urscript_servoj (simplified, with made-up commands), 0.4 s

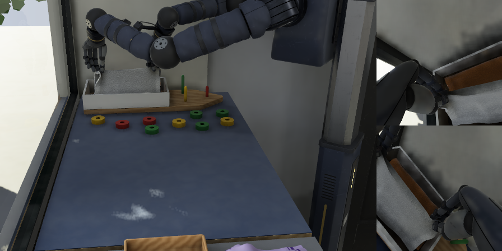R joints 82 -18 -93 60 47 -96 106, 562 158 1086, 1 2 -100, 88 -48 0, 0, tips 11 37 125, 23 50 126, 5 54 126, -12 47 122, -28 49 109. L joints 60 32 -38 59 67 -70 -27, 702 276 1086, -2 -2 -100, -81 59 0, 0, tips 17 -38 125, 21 -50 126, 3 -50 125, -12 -47 122, -28 -49 110. Torso joints 851. Base. Camera -416 1414 1544, 50 -77 -40, -84 -55 1
right: servoj([1.4243, -0.3098, -1.6170, 1.0385, 0.8243, -1.6701, 1.8585])
right: rq_move(255)
right: set_thumb([0.011, 0.037, 0.125])
right: set_index([0.023, 0.050, 0.126])
right: set_middle([0.005, 0.054, 0.126])
right: set_ring([-0.012, 0.047, 0.122])
right: set_little([-0.028, 0.049, 0.109])
left: servoj([1.0503, 0.5600, -0.6589, 1.0237, 1.1632, -1.2295, -0.4638])
left: rq_move(255)
left: set_thumb([0.017, -0.038, 0.125])
left: set_index([0.021, -0.050, 0.126])
left: set_middle([0.003, -0.050, 0.125])
left: set_ring([-0.012, -0.047, 0.122])
left: set_little([-0.028, -0.049, 0.110])
set_torso([0.851])
set_base([0.000, 0.000, 0.0000])

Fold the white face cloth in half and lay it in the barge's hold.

right: servoj([1.3908, -0.2846, -1.6320, 1.0099, 0.8026, -1.6399, 1.8663])
right: set_thumb([0.019, 0.069, 0.110])
right: set_index([0.019, 0.033, 0.118])
right: set_middle([0.005, 0.045, 0.122])
right: set_ring([-0.012, 0.048, 0.122])
left: servoj([1.0629, 0.4940, -0.6745, 0.9277, 1.1413, -1.1781, -0.4969])
left: set_thumb([0.019, -0.069, 0.110])
left: set_index([0.019, -0.032, 0.117])
left: set_middle([0.004, -0.043, 0.121])
set_base([0.000, 0.000, -0.0002])
